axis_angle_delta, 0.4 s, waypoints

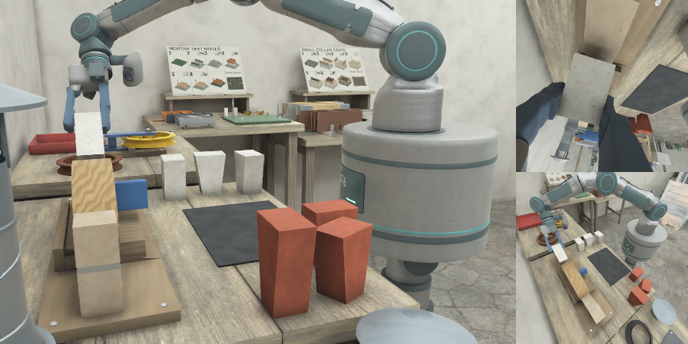R 715 -61 208, -10 59 -80, -99 -16 1, 56. Base. Camera 558 984 346, -17 -96 -23, -98 18 0

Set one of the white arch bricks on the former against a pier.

position: 0.0 0.1 0.2; rotation: 0.61 -0.79 -0.05 0.3; gripper: 4.7
base: 0.0 0.0 0.0
